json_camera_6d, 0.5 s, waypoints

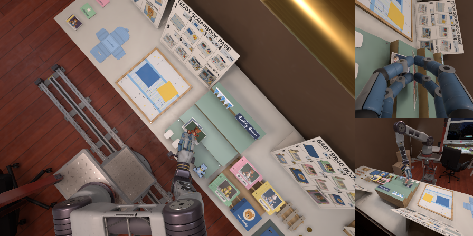R 52 91 1037, 15 -86 49, 39 -40 -83, 0, tips 18 -6 146, 18 7 146, -18 6 147, -18 -7 146. Base. Camera 1192, -1 -6 -100
{"arm": {"position": [0.052, 0.091, 1.037], "rotation": [-0.909, -0.315, -0.273, 0.389, -0.404, -0.828], "gripper": 0.000, "thumb": [0.018, -0.006, 0.146], "index": [0.018, 0.007, 0.146], "middle": [-0.018, 0.006, 0.147], "ring": [-0.018, -0.007, 0.146]}, "base": [0.000, 0.000, 0.000]}

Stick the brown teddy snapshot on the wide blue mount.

{"arm": {"position": [-0.028, 0.001, 1.044], "rotation": [-0.917, -0.304, -0.257, 0.366, -0.390, -0.845], "gripper": 0.000, "thumb": [0.018, -0.004, 0.145], "index": [0.018, 0.004, 0.144], "middle": [-0.018, 0.002, 0.145], "ring": [-0.018, -0.004, 0.145]}, "base": [0.000, 0.000, 0.000]}
